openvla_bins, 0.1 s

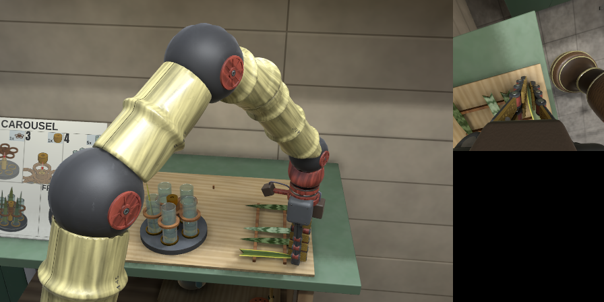R 165 245 1154, -2 87 48, -33 45 -83, 7. Camera 1665, 1 -87 -49

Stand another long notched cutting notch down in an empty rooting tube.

127 121 124 133 122 122 0
